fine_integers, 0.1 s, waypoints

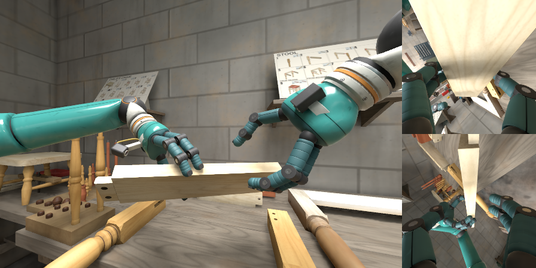R 445 44 916, 19 76 -63, -60 -41 -68, 72, tips 0 -45 145, 12 43 146, -12 44 147. L 418 153 876, -22 -76 -61, 52 44 -73, 74, tips 0 47 145, 12 -44 146, -12 -45 147. Base. Head 21 0. Camera 177 32 959, 94 35 0, 35 -94 0
44473,4361,91571,-20939,8243,1355,7152,0,-4501,14537,1151,4346,14635,-1152,4378,14664,41779,15271,87576,9124,26176,-13661,7449,0,4726,14526,1152,-4410,14628,-1152,-4457,14661,0,0,0,3624,-1

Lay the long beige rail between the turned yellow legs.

44014,2767,92837,-21004,8217,1347,7207,0,-4467,14533,1151,4445,14641,-1151,4378,14652,41798,15285,87590,8964,26138,-13698,5954,0,1334,13842,1152,-1654,14148,-1151,-1604,14168,-15,-1,-3,3596,-1
